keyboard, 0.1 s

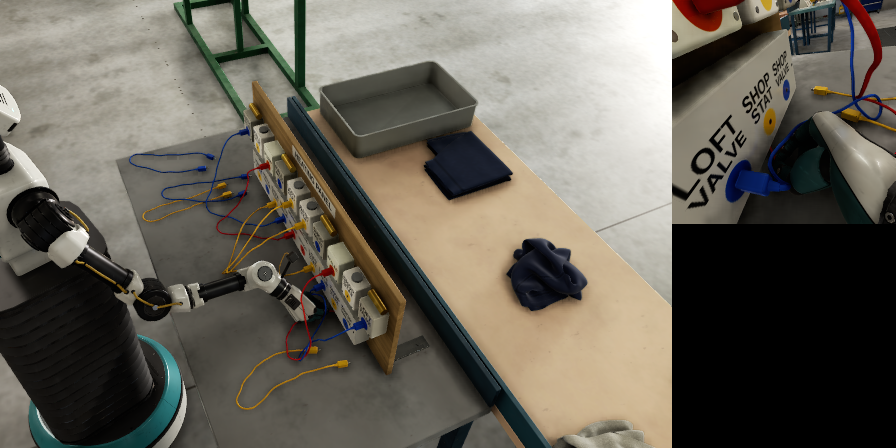R 26 1493 1075, 66 68 32, 44 0 -90, 0, tips 15 40 122, 17 51 123, 7 44 64, -10 41 57, -22 41 52. Base. Camera 1506, 3 72 69, 100 -4 0

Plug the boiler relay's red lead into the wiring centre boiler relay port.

> a2
